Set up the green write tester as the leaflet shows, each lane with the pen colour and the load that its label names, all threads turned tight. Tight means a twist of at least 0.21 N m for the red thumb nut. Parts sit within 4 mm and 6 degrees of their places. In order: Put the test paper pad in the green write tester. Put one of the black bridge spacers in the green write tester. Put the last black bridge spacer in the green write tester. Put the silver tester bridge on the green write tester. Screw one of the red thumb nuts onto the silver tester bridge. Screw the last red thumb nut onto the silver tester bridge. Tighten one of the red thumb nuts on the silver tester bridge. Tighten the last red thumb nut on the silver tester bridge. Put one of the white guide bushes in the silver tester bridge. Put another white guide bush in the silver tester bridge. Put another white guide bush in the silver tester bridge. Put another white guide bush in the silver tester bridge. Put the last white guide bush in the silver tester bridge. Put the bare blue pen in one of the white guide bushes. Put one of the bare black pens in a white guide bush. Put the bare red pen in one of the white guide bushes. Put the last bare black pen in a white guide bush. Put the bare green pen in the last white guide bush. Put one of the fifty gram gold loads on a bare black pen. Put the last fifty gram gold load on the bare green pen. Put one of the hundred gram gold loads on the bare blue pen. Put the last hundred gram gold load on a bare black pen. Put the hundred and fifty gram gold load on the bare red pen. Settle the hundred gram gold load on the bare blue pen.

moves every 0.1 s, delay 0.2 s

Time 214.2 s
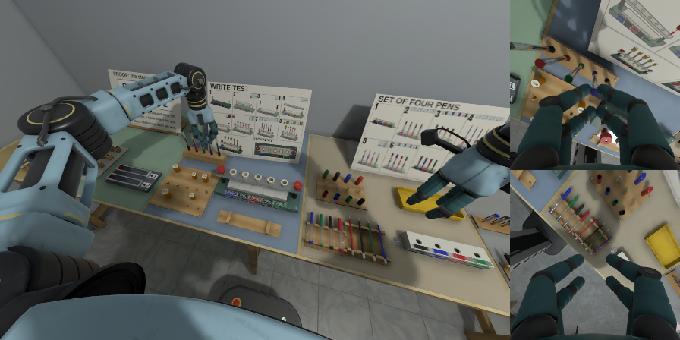C550 R589577294500600500582500558030t519477631i519523631m481524631r481477631e624529226 L453606378500600500596500527006t519511631i519488631m481494631r481508631e415549311 E515550

L500478499
L500469499
L503463495500496500500
L510460488500488500500
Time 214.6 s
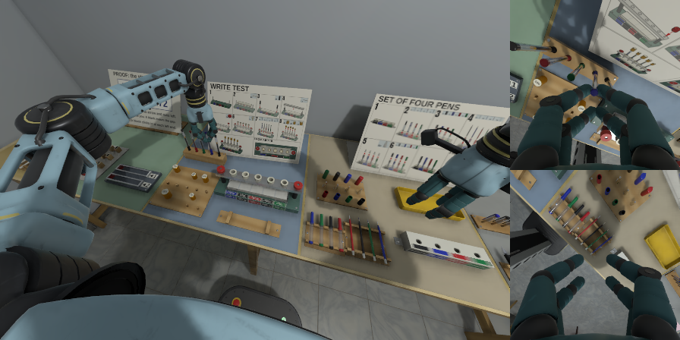C550 R589577294500600500582500558030t519477631i519523631m481524631r481477631e624529226 L453603378500600500596500527004t519509631i519489631m481496630r481507630e415548310 E515550

L518461479500479500500
L526466471499472500500e498483496
L530472466499467500500e499484497
L532477465499465500500e500489498
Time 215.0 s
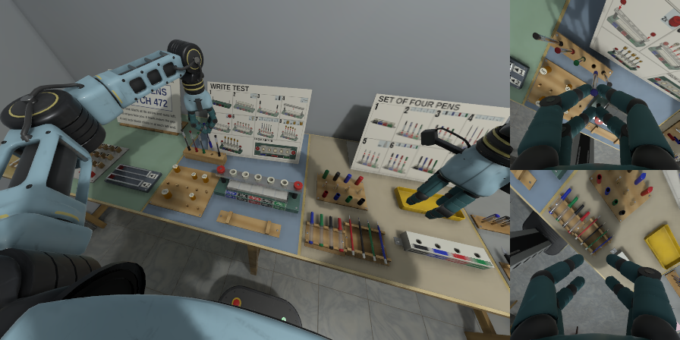C550 R589577294500600500582500558030t519477631i519523631m481524631r481477631e624529226 L456591375500600501593500537004t519509631i519489631m481496630r481507630e415543310 E515550

L531481465499464500500e501492499
L531483467499464500500e504492500
L530485467499464500500
L531485466499464500500
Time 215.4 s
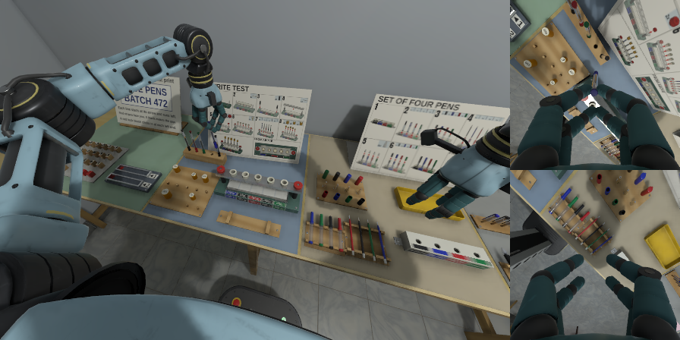C550 R589577294500600500582500558030t519477631i519523631m481524631r481477631e624529226 L466582365500600501572500569004t519509631i519489631m481496630r481507630e414539309 E515550

L531486464500464500500
L533490462500465499500
L530498464500469499500
L522508474499477499500
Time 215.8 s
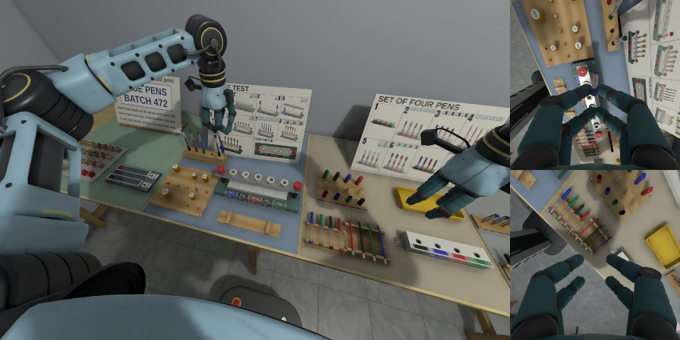C550 R589577294500600500582500558030t519477631i519523631m481524631r481477631e624529226 L476577354500600501539500592004t519509631i519489631m481496630r481507630e415536309 E515550

L512514485499485500500
L505512493
hold
L500502498499500499500
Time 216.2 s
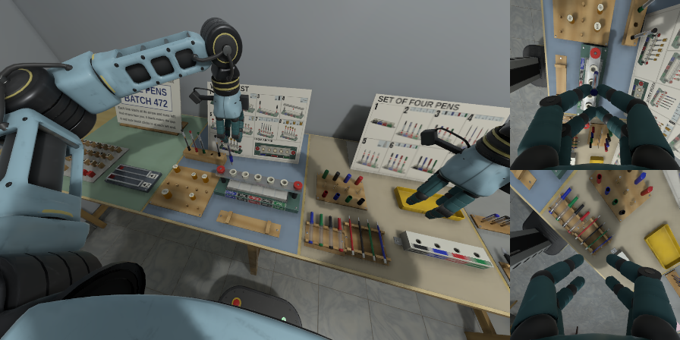C550 R589577295500600500582500558030t519477631i519523631m481524631r481477631e624529226 L484578345500600501510499600004t519509631i519489631m481496630r481507630e417535310 E515550

hold
hold
L500502500498500502500
L500505501497500504500
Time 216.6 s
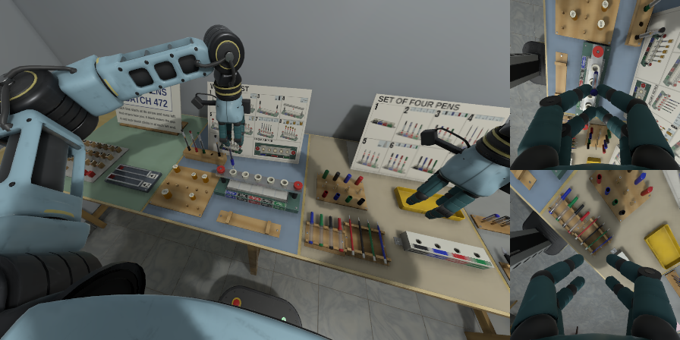C550 R589577294500600500582500558030t519477631i519523631m481524631r481477631e624529226 L485580344500600500508500600004t519509631i519489631m481496630r481507630e417536310 E515550

L500511501497500504500
L500516501
L499518500
L499518499
